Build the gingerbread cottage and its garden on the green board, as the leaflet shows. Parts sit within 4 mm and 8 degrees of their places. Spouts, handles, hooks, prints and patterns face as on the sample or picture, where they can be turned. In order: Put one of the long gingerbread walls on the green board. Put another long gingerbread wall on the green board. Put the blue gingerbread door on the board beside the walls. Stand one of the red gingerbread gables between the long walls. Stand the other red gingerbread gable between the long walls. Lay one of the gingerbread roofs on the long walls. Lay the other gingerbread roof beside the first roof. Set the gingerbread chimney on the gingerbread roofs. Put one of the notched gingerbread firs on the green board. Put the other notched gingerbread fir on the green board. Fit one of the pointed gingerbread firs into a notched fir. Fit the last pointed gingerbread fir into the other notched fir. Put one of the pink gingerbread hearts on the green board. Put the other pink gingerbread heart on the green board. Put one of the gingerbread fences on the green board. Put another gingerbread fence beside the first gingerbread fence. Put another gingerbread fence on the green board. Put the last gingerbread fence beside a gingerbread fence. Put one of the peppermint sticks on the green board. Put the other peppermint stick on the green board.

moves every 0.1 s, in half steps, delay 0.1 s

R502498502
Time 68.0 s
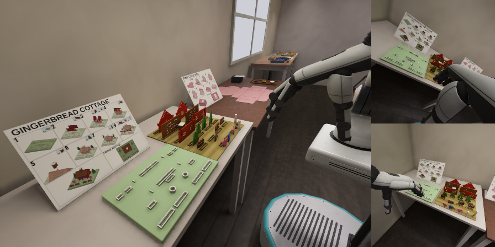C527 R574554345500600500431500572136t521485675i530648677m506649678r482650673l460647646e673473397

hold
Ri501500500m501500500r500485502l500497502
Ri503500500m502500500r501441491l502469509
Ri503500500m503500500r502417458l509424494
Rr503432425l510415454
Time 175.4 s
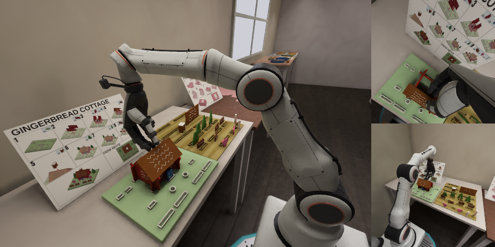C527 R464579378556573461438568539018t521547677i533586678m509586678r486556592l470556584e544530351

R532460579508498512500t500498500i500502500m500502500l500500501
R539478592509498514500
R539490594511500517500
R539498592511500517500
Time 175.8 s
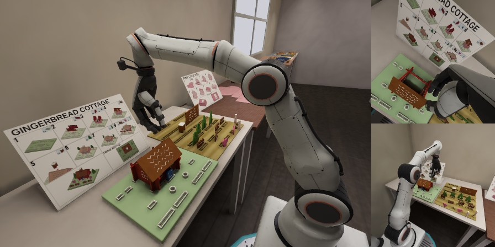C527 R470574394549580466432560542022t521545677i533588678m509588678r486557593l470556585e548528354

R539502594511498517500
R539508594513498517500
R539510594513500517500
R539510594513500517500
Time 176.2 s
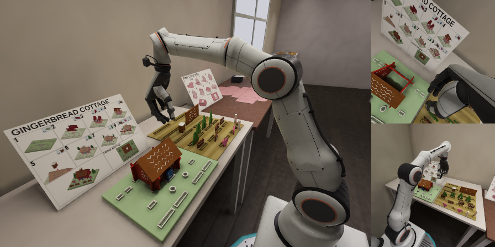C527 R477576415539588473425547545022t521545677i533588678m509588678r486557593l470556585e556525356

R539512592513500517500
R539512592513500517500
R539512594513498517500
R539512594513498517500
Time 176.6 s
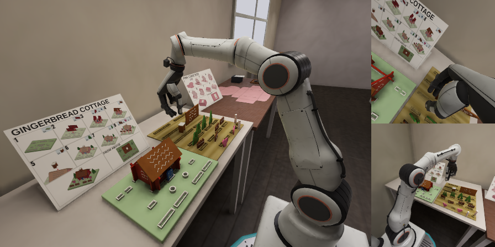C527 R485579439527595481419533548022t521545677i533588678m509588678r486557593l470556585e563524361

R539514592513500517500
R539512592513500517500
R538512592513500517500
R538514592513500517500
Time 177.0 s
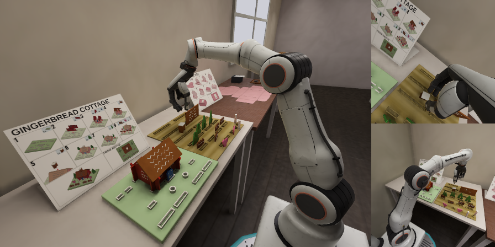C527 R493582460515598489415518550022t521545677i533588678m509588678r486557593l470556585e567526367

R538516592513500517500
R539516592512500519500
R538518590513500517500
R533520583511500515500
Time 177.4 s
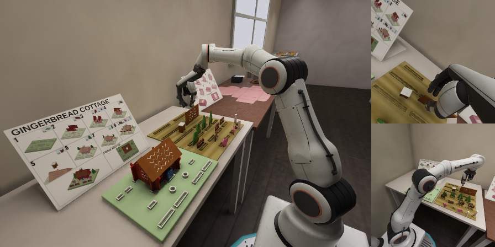C527 R500586481503600497414504550022t521545677i533588678m509588678r486557593l470556585e570530376

R528520571509500514500
R520518549508500510500
R514514530507500508500
R505510513
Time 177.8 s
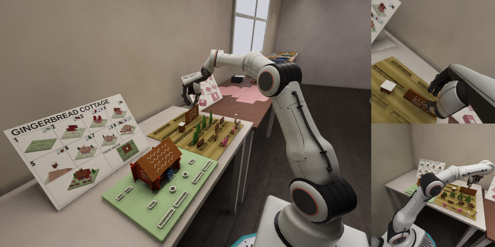C527 R504590493495600502413495550022t521545677i533588678m509588678r486557593l470556585e571534382

R503506505
R498500498502500500500
hold
R498498498
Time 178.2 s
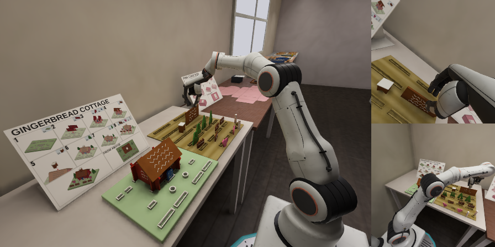C527 R505591494495600503414494550022t521545677i533588678m509588678r486557593l470556585e572534382

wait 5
R501498496
hold
R501496496
hold
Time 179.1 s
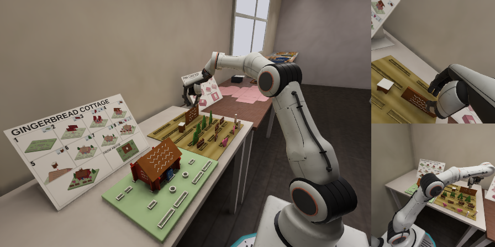C527 R505591494495600503414494550022t521545677i533588678m509588678r486557593l470556585e572534382

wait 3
R500498498
hold
hold
R500516498
R500536498
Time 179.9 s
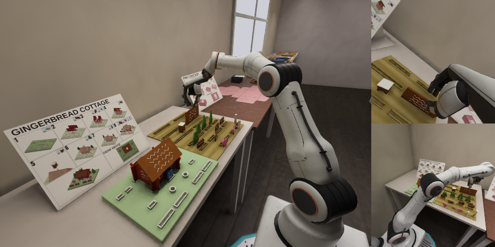C527 R504592494495600503414494550022t521545677i533588678m509588678r486557593l470556585e572534382

R500544498
R500534498t500504500i500496500m500497500
R502520498t500507500i500494500m500495500
R501510496i500494500m500495500
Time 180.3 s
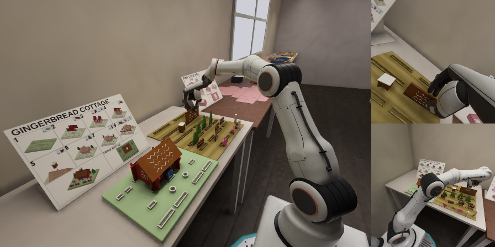C527 R504600494495600503414494550016t521548677i533585678m509586678r486557593l470556585e572534382

Rt500506500i500494500m500495500
R500498498t500505500i500494500m500495500
Rt500505500i500494500m500494500
Rm500494500
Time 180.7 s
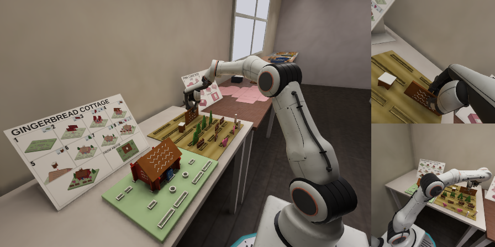C527 R504601494495600503414494550004t521554677i534579679m509579678r486557593l470556585e572534382

Rt500502499i500497499m500499499
Rt500507497i499496498m500499498r500500499l500500499
R500496498t501511496i499495498m499497498r500500496l501500496
R500480498
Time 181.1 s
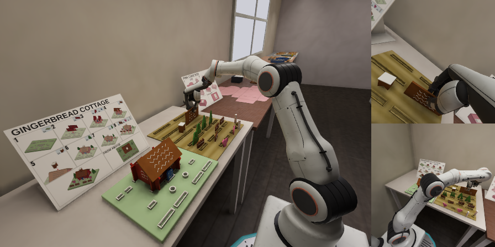C527 R504601494495600503414494550002t521555677i534577678m509579678r486557592l470556583e572534382

R501462496r500500496l501501496
R496442483r500500496l501501496
R489434467502500502500t501509498r500500496
R476436440503502505500r500501496l500501497
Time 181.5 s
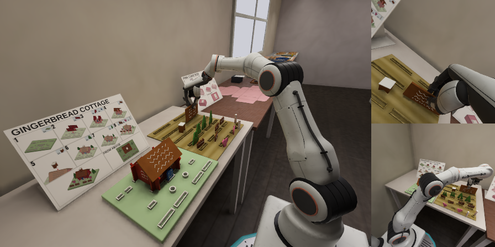C527 R503590491494600504414493550002t521555677i534577679m509579678r487557586l470557578e572531379

R467448417503502505500r499501496l500501497
R461462404503500505500
R461472397505500505500r499501497l500501497
R461480397505502507500
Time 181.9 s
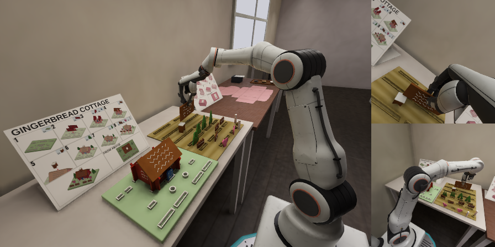C527 R495582472490599507415488551002t521555677i534577679m509579678r486558582l469558575e575521361

R461484397503502507500
R461488397503500507500r500502498l500501498
R461490397503500507500
R459490395503500507500
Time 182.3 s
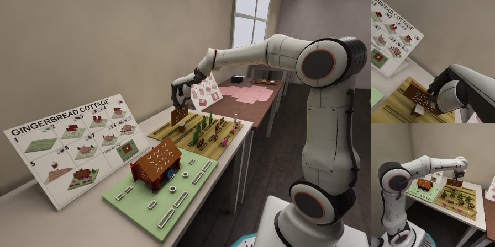C527 R487580452485598510416482551002t521555677i534577679m509579678r486559580l469559573e579517347

R461490397503502507500r499502499
R460492399503502507500
R460492399503500507500
R460492399503500507500
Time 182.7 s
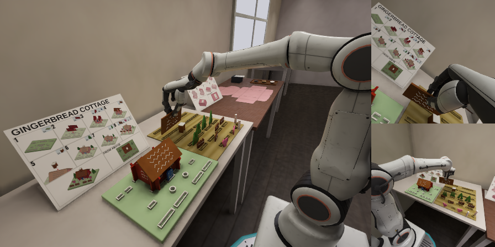C527 R477578428480597514418476552002t521555677i534577679m509579678r485561579l469560572e588515330

R461490397503500507500
R461492397503500507500
R460494399503500507500
R458496399501502506500
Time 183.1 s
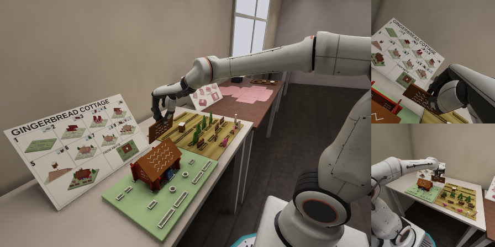C527 R468577406475595517420470551002t521555677i534577679m509579678r485561579l469560572e597515323

R458496399501502506500
R463500406503500507500
R467502417503500507500
R475506435
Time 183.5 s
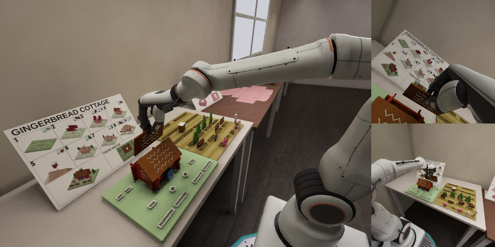C527 R459577385471594520422465551002t521555677i534577679m509579678r485561579l469560572e603516324

R484506460500500502500
R492508480
R497508493
R500504498
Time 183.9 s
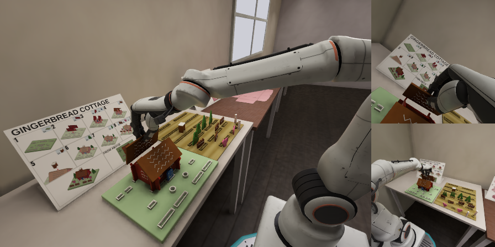C527 R457578379471593520422464552002t521555677i534577679m509579678r485561579l469560572e603516326

hold
R502498500500500502500
hold
hold
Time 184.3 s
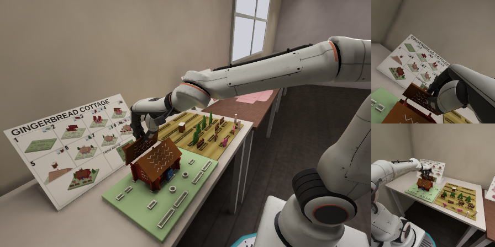C527 R457578379470593520422464552002t521555677i534577679m509579678r485561579l469560572e603516325

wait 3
R502498502
hold
R502500502
hold
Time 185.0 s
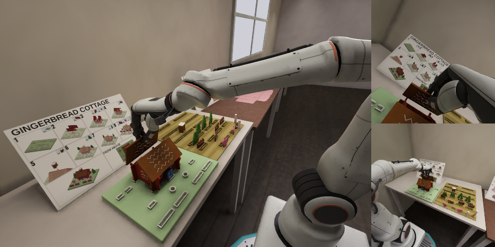C527 R457578379470593520422464552002t521555677i534577679m509579678r485561579l469560572e603516325

hold
hold
R502498500
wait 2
R502504498500504502500
R504510499500506502500
R504514499500506502500
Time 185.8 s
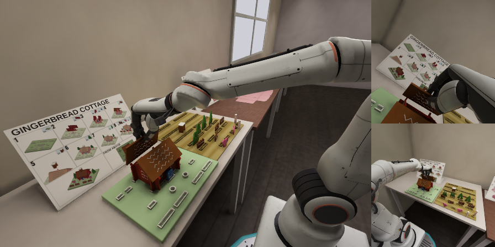C527 R457579379470593520424463553002t521555677i534577679m509579678r485561579l469560572e603516326

R502514498
R502510498
R502504500
hold
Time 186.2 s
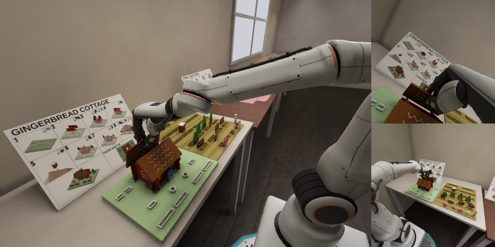C527 R457582379469593521425463555002t521555677i534577679m509579678r485561579l469560572e603516326

R502500500
hold
hold
hold
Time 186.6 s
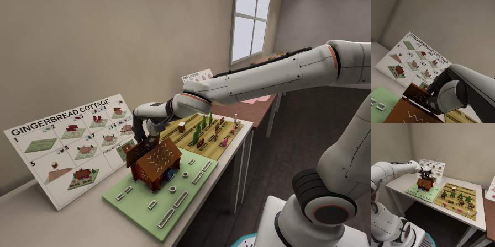C527 R457582379469593521425463555002t521555677i534577679m509579678r485561579l469560572e603516326

R500500502t500504499i499497499m500498499
Rt500499500i500499500m500499500
Ri500501500m500501500
Rt500499500i500502500m500502500
Rt500499500i500503500m500503500
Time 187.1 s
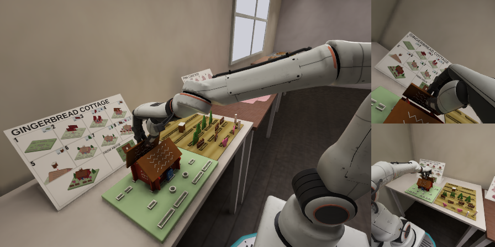C527 R457582379469593521425463555005t521553677i534579679m509580678r485561579l469560572e602516326

R502500500t500497500i500503500m500503500
Rt500493500i500508500m500507500r500498505l501498504
Rt500494499i500506499m500505499l500498504
Rt500497499r500498510l501497508
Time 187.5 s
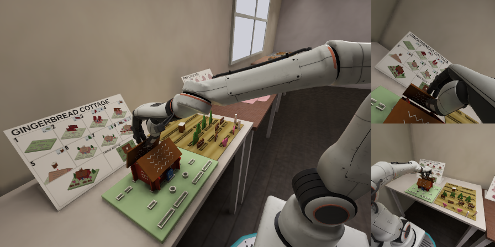C527 R457582379470593521425463555015t521548677i534584679m509585678r485559582l469558574e602516326

Rr500499507l501499505
R504498499r500500505l500501504
R511498494r500500503l501500502
R514498491r500500503l501500502
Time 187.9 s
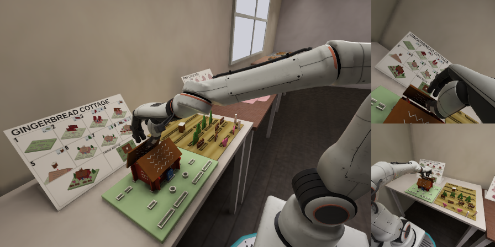C527 R458582379469593521425463555019t521547676i534586678m509587677r486558590l469557581e604516326

R514496493m500499500
R511494494r500499502l500499502
R510494494500500500500
R509494496l501499501
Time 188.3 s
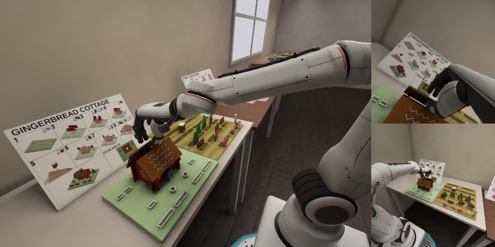C527 R460582377469593521425463555018t521546676i534586678m509586677r486557593l469556584e607516325

R507494497l501500501
R507496497
R505496497
R504490499
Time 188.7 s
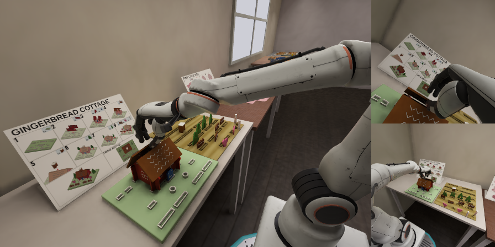C527 R461581376469593521425463554018t521546676i534586678m509586677r486557594l470556584e608517325

R502484500
R502484500
R502488500
R500492500
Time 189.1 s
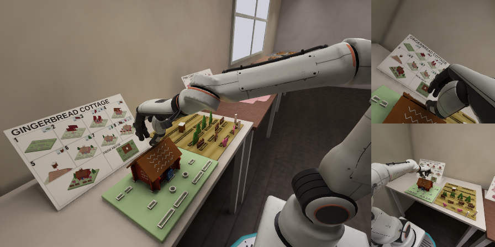C527 R462578376469593521425463555018t521546676i534586678m509586677r486557594l470556584e609517325

R500496502
hold
hold
hold
R502480500
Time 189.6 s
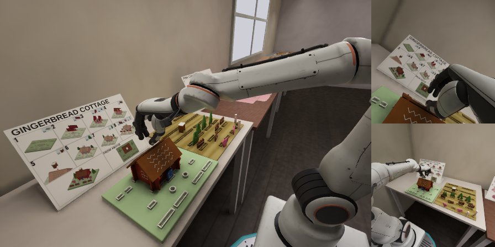C527 R461577376469593521425463554018t521546676i534586678m509586677r486557594l470556584e609517325

R505466507
R514474538499498496500
R524498571495494493500t500497500i500503500m500504500
R528512590494492490500t500491500i500509500m500510500
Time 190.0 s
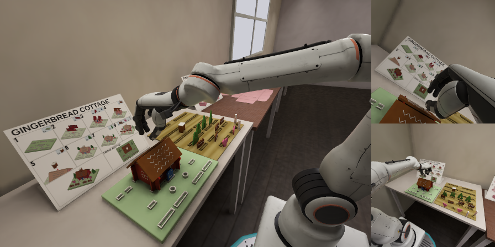C527 R463573381471594520423465554018t521546676i534587678m509586677r486557594l470556584e608517323

R529518594494492490500t500487500i500513500m500513500
R529524592496494491500
R531526595496494491500
R532528597496492491500
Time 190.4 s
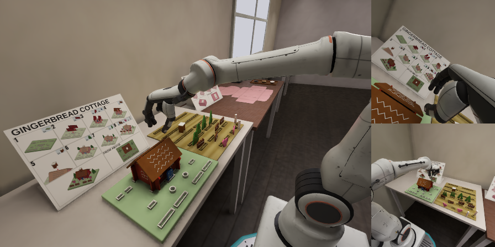C527 R469577399476596515419472551043t521535676i534599678m509599677r486557594l470556584e601516322

R532528597496492491500
R532530597496494489500
R531530595496494489500
R530532597496492491500
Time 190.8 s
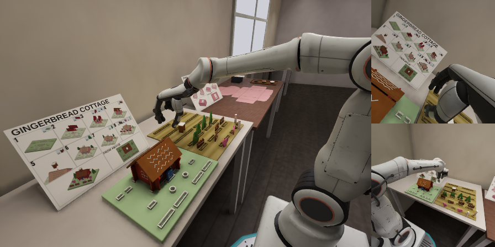C527 R477584422484598509413482547045t521533676i534600678m509600677r486557594l470556584e586515332

R532532597496492491500
R531532595496494489500
R529532592496494489500
R529534586498494491500
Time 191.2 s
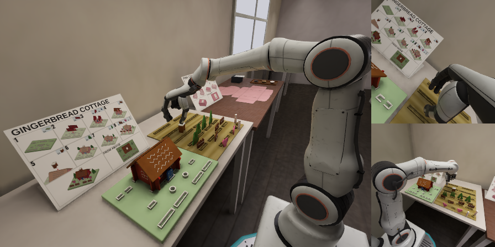C527 R483592443492600504410491542045t521533676i534600678m509600677r486557594l470556584e576517349

R526532577497496493500
R519526555499496494500
R513520535499498496500
R507514516
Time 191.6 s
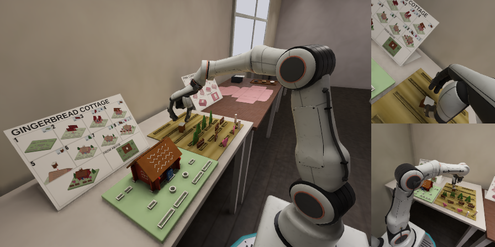C527 R488599458497600501408497538045t521533676i534600678m509600677r486557594l470556584e572522361

R503506505
R502502500
hold
hold
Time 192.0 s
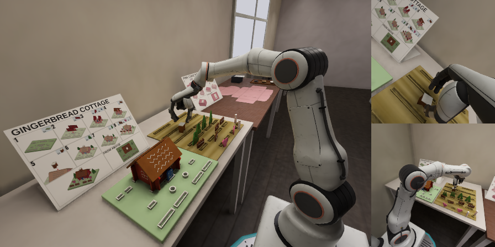C527 R489600460497600501408497539045t521533676i534600678m509600677r486557594l470556584e572522362

hold
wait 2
R501498496
hold
hold
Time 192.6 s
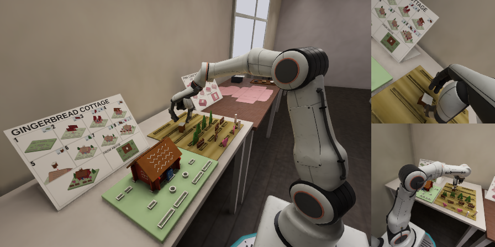C527 R489600459497600501408497539045t521533676i534600678m509600677r486557594l470556584e572522361

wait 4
R500516498500498500500
R498534498
R500542498
R500532498502500500500t500504500i500498500m500498500
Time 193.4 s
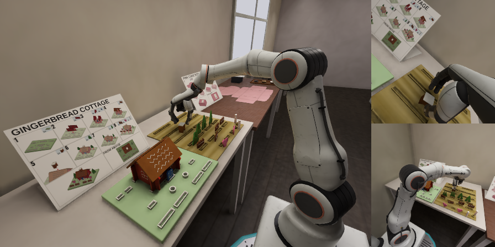C527 R488604459497600501407497538045t521533676i534600678m509600677r486557594l470556584e571523362

R502522498t500509500i500493500m500493500
R500510498t500512500i500489500m500489500
Rt500510500i500489500m500489500
R502500498t501502500i499499500m500499500
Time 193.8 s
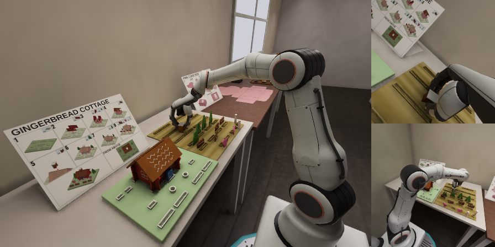C527 R488610459497600501407497538026t521543677i534591678m509591678r486557594l470556584e571523363

Rt501505498i499499499m500499499r500501497l501500497
Rt501509497i499498499m500498498r500500496
Rr500500496l501501496
Rt500506499i500496499m500496499r500500496l501501496
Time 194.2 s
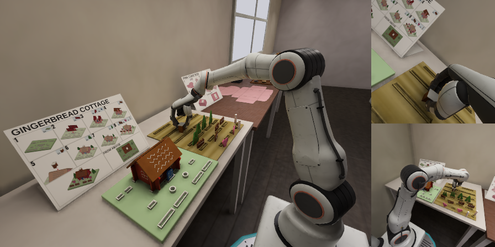C527 R488610459497600501407497538022t522546676i533590678m509590677r486557591l470556582e571523363

Rr500500496
Rr500501496l500501497
R500496498t500507498i499496499r500501496l500501497
R500482498
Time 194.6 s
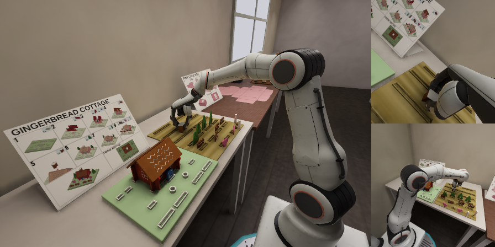C527 R488610459497600501407497538022t521546676i534590677m509589677r486558586l470557577e571523363

R500464498m500496499r500501496l500501497
R501442496500498500500
R499428487500494500500r500501497l500501497
R492418470500486500500r499502498
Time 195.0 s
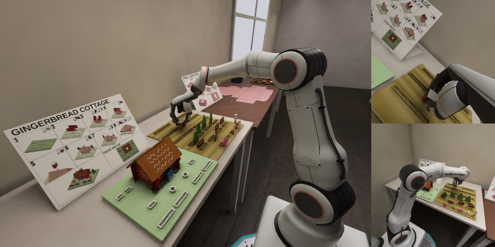C527 R488601459497600501407497537022t521546676i533589677m509589678r486559581l469559574e572522361

R486416450500476500500
R482426433498470500500
R480440424498466500500
R480456422498462500500
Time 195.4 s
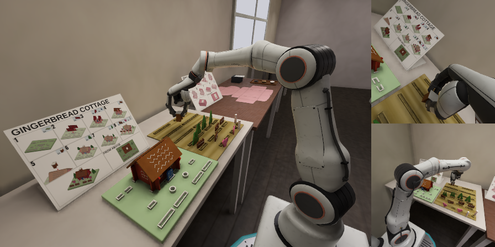C527 R485585447497600501402497519022t521546676i533589677m509589678r485560580l469559572e573520356

R480464422498462500500
R478474422496464499500
R478478420496464499500
R480482422498464500500
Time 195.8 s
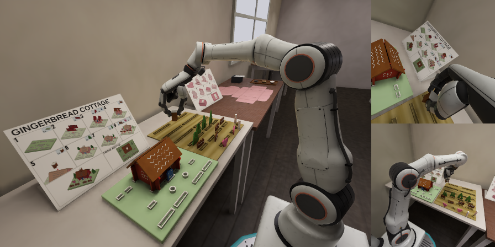C527 R481578432497600501400497495022t521546676i533589677m509589678r485560580l469559572e573519353

R478484420498462502500
R478488420496462499500
R478488420496462499500
R478488420496462499500
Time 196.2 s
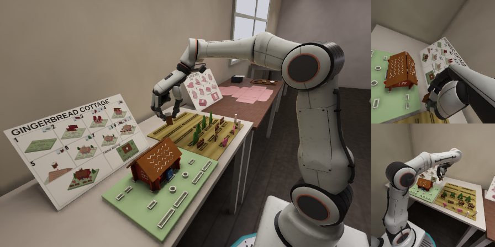C527 R476575413498600500407498464022t521546676i533589677m509589678r485560580l469559572e571519350

R478490420496464499500
R478492420498464500500
R478492422498464502500
R478492422496462501500
